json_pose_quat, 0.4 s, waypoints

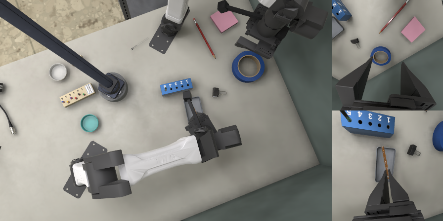R 301 58 64, -6 33 -94, 50 83 26, 6. L 296 329 175, 4 0 -100, -1 100 0, 75. Camera 235 -52 930, -3 8 -100, 87 50 1
{"right": {"position": [0.301, 0.058, 0.064], "rotation": [0.071, -0.250, -0.953, -0.155], "gripper": 0.006}, "left": {"position": [0.296, 0.329, 0.175], "rotation": [0.018, -0.006, 1.000, -0.001], "gripper": 0.075}}

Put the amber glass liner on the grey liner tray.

{"right": {"position": [0.310, 0.054, 0.056], "rotation": [0.124, -0.357, -0.920, -0.103], "gripper": 0.004}, "left": {"position": [0.296, 0.330, 0.175]}}
